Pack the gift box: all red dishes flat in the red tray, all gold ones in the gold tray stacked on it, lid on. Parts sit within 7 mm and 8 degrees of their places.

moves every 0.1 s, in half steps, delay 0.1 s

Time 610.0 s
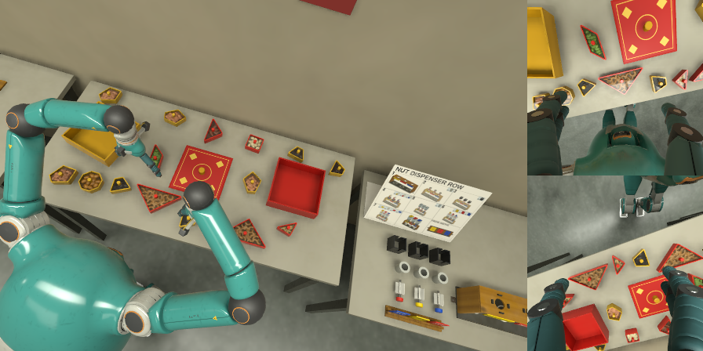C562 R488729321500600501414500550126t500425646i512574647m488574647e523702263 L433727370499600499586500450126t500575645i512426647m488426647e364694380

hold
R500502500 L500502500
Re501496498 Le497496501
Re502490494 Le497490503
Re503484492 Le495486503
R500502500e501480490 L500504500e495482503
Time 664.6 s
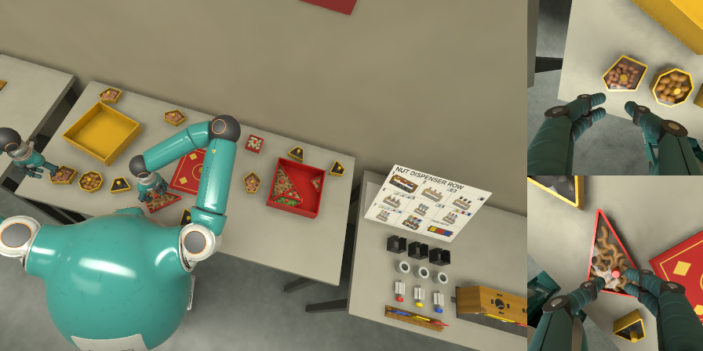C562 R438780363500600500568500573026t500478646i512521647m488521646e501687380 L342770373500600500600500504026t500522646i512479646m488480646e296695316

R500500500
hold
hold
R500500500
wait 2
R503504499t500505500i500495500m500496500
R503508499502500501500
R503516499t500505500i500495500m500496500
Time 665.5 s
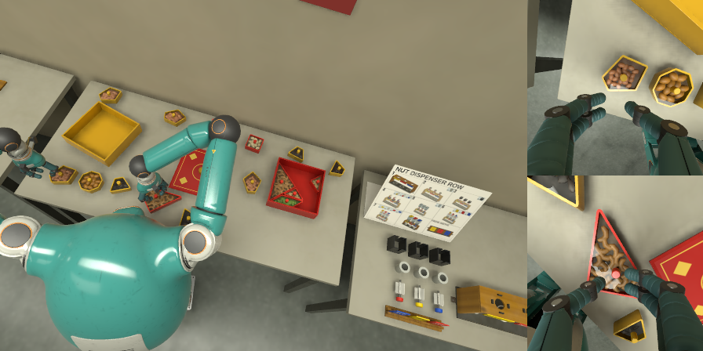C562 R438780363500600500568500573022t500480646i512519647m488519646e501687380 L342770373500600500600500504026t500522646i512479646m488480646e296695316

R503522499t500505500i500495500m500496500
R503520499t500505500i500495500m500496500
R500512500t500505500i500495500m500496500
R500506500t500504500i500495500m500496500
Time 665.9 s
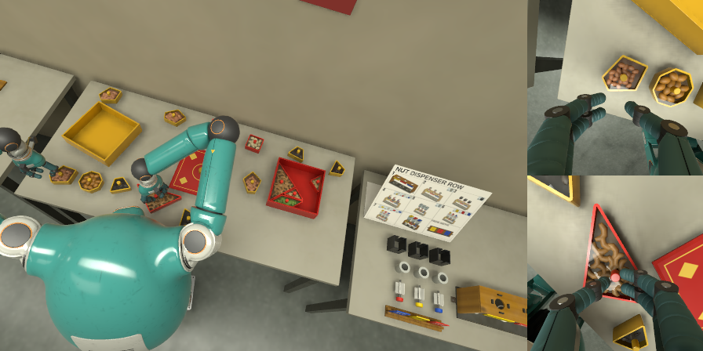C562 R438784363500600500568500573012t500485646i512514647m488515646e501689381 L342770373500600500600500504026t500522646i512479646m488480646e296695316

Rt500501499i500499499m500498500
Rt500510495i500492496m500494497
Rt500518490i500485493m500488494
Rt500520490i500483493m500487494
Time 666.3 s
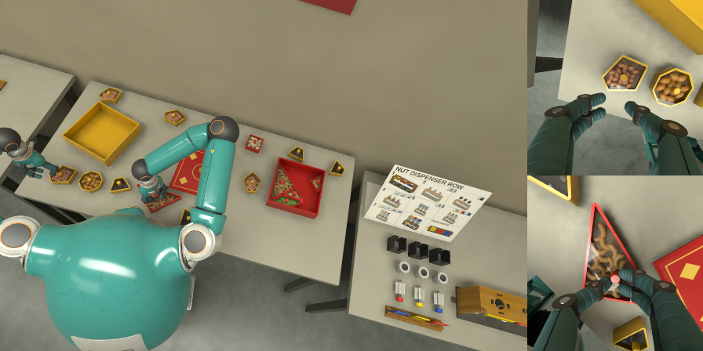C562 R438785363500600500568500573005t500489645i512513646m488509645e500690381 L342770373500600500600500504026t500522646i512479646m488480646e296695316

Ri500482492
R500494500i500480492
R504486501t500516492m500498499
R513468506t500514493i500480492m500499500
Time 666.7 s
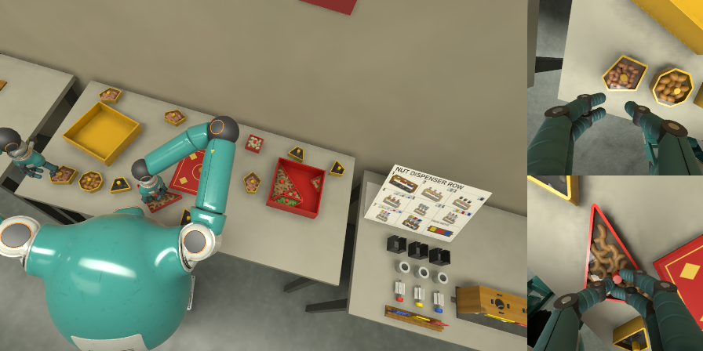C562 R438784363500600501568500573000t500492644i512514647m488500641e501689381 L342770373500600500600500504026t500522646i512479646m488480646e296695316

R527448515t500512494i500480491
R546434526t500511495i500482492m500500501
R565434534t500510496i500483493m500501501
R582452540t500509496e600482453
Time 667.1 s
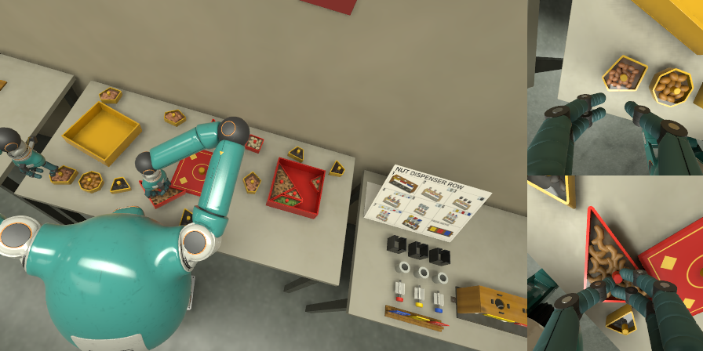C562 R446773367500600501568499573000t500492644i512514647m488501642e516683374 L342770373500600500600500504026t500522646i512479646m488480646e296695316

R589472542t500509496i500485494m500501500e599496449
R593486544t500507497i500486495m500502501e594506447
R594496542i500487495m500503501
R594498540t500506497i500485494
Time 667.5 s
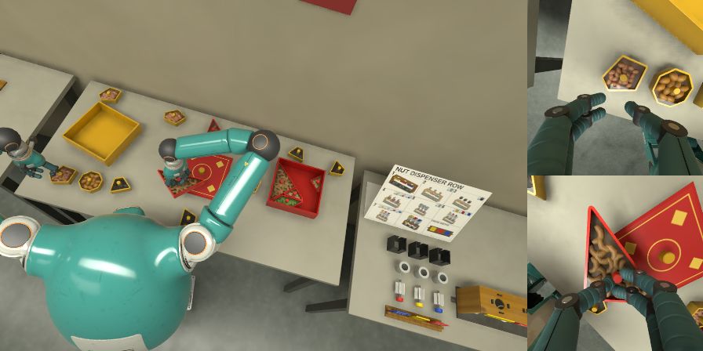C562 R465767376500600500568500573000t500491644i512514647m488503643e537684362 L342770373500600500600500504026t500522646i512479646m488480646e296695316

R595500538t500506498i500486495
R594500535t500505498i500486494
R594500533t500506497
R597500532m500501500
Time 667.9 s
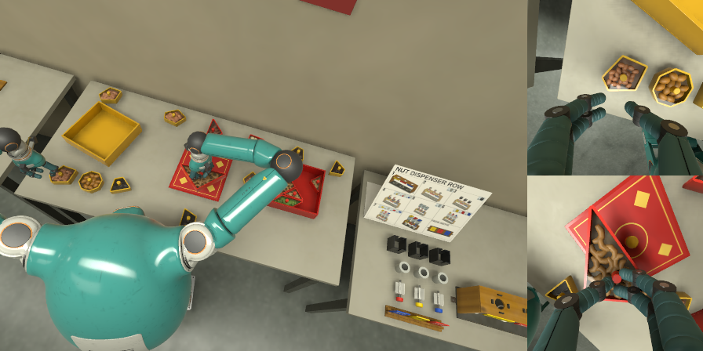C562 R483767383500600500568500573002t500490645i512513647m488505643e548687352 L342770373500600500600500504026t500522646i512479646m488480646e296695316

R597500530500500500500
R598498528
R597498526t500510496i500486494m500498500
R597500524i500485493m500498499
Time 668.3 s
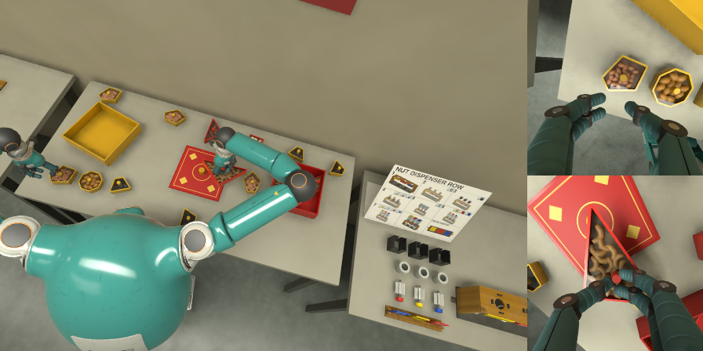C562 R507767390499600500568500573002t500490645i512513647m488505643e560692337 L342770373500600500600500504026t500522646i512479646m488480646e296695316

R597500524t500511495i500484493m500497499
R598500522
R599500518t500509496m500499500
R600498516i500486494m500501500
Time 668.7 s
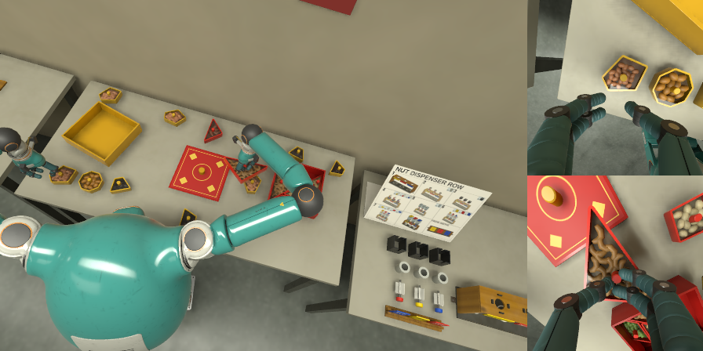C562 R526767394499600500568500573000t500490645i512513647m488503643e563694330 L342770373500600500600500504026t500522646i512479646m488480646e296695316

R599498514t500508497m500501501
R599498512
R601500512
R602498511t500508497i500487495m500501500
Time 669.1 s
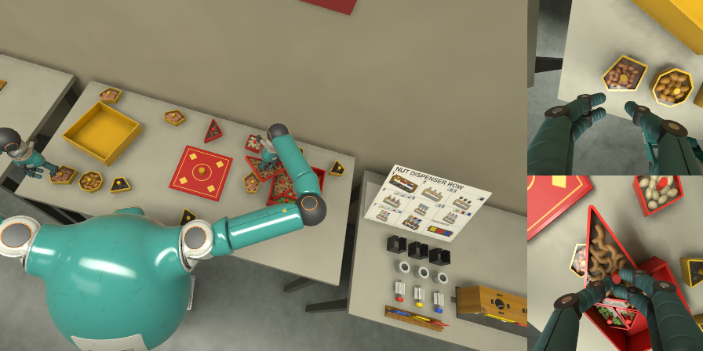C562 R548767397499600500568500573001t500490645i512513647m488504643e565696325 L342770373500600500600500504026t500522646i512479646m488480646e296695316

R603498507t500507497i500488495
R600500504t500506497m500502500
R594500504t500506498m500502501
R579498503i500487495m500501501e494498511
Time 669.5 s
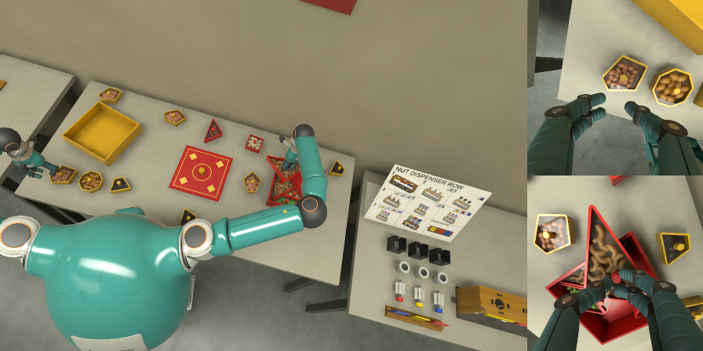C562 R572767398499600500568500573002t500490645i512513647m488505643e566697325 L342770373500600500600500504026t500522646i512479646m488480646e296695316

R559498501t500507497i500486494
R535500501m500499500
R517504499i500488495
R506504500t500506498m500501500
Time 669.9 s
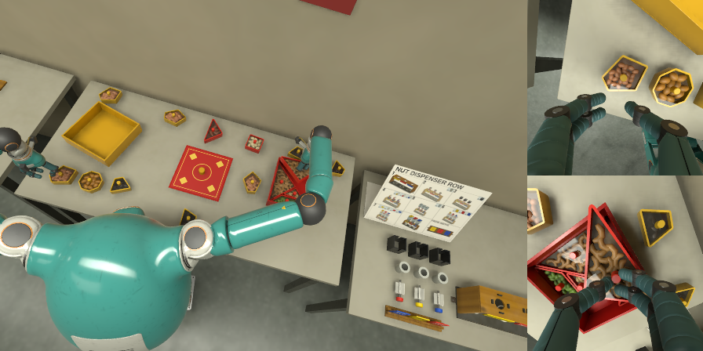C562 R583767398499600500568500573003t500490645i512513647m488506644e565697327 L342770373500600500600500504026t500522646i512479646m488480646e296696316

R502500501501500498500i500489496
hold
Ri500489495
Rt500505497
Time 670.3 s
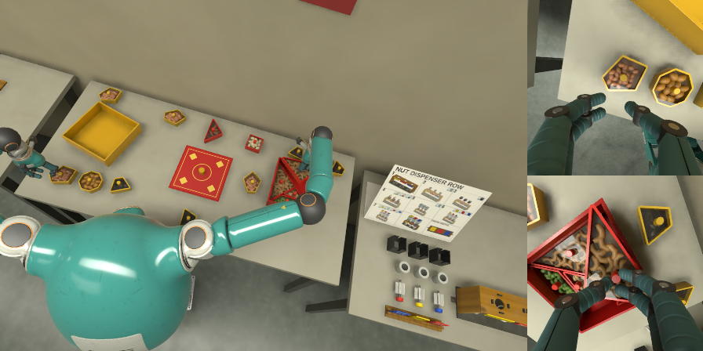C562 R584768398500600501568499573003t500489646i512513647m488506644e565697327 L342770373500600500600500504026t500522646i512479646m488480646e296696316

Rt500505498i500489496
hold
Rt500508497i500488495m500499500
hold
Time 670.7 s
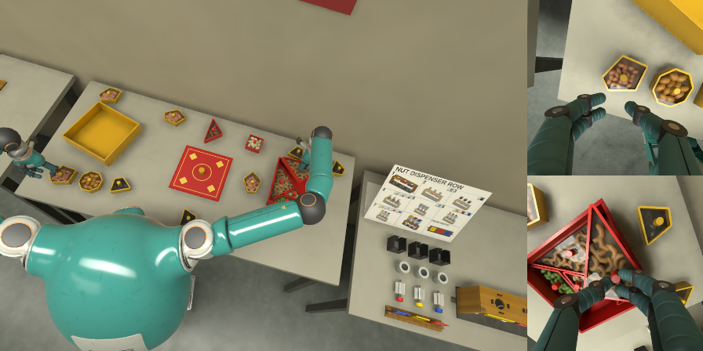C562 R584768398500600501568499573004t500488646i512512647m488507644e565697327 L342770373500600500600500504026t500522646i512479646m488480646e296696316

R499500497500502500500t500509497
R499502497500506500500t500508497
R499504497501508498500t500507497i500489495
R499506497499508497500t500506498i500489496m500501501
